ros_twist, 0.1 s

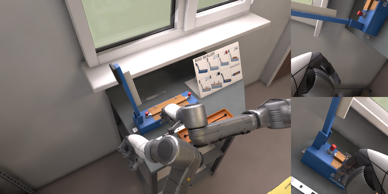R 534 -70 794, 7 0 -100, 100 -6 7, 30, tips 15 27 134, 25 74 136, 7 74 135, -11 43 71. L 450 171 872, 10 57 -82, -100 7 -7, 9, tips 17 -33 122, 19 -69 123, 6 -47 80, -11 -44 71. Base. Camera 152 238 1506, 60 -32 -73, -52 -85 -5

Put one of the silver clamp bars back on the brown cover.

right_twist: {linear: {x: -0.017, y: 0.011, z: -0.070}, angular: {x: 0.00, y: -0.02, z: 0.04}}
right_gripper: {position: 0.030}
right_thumb: {thumb_x: 0.000, thumb_y: 0.000, thumb_z: 0.000}
right_index: {index_x: 0.000, index_y: 0.000, index_z: 0.000}
right_middle: {middle_x: 0.000, middle_y: 0.000, middle_z: 0.000}
right_ring: {ring_x: 0.000, ring_y: 0.000, ring_z: 0.000}
left_twist: {linear: {x: 0.000, y: 0.000, z: 0.000}, angular: {x: 0.00, y: 0.00, z: 0.00}}
left_gripper: {position: 0.008}
left_thumb: {thumb_x: 0.000, thumb_y: 0.000, thumb_z: 0.000}
left_index: {index_x: 0.000, index_y: 0.000, index_z: 0.000}
left_middle: {middle_x: 0.000, middle_y: 0.000, middle_z: 0.000}
left_ring: {ring_x: 0.000, ring_y: 0.000, ring_z: 0.000}
cmd_vel: {linear: {x: 0.000, y: 0.000}, angular: {z: 0.00}}
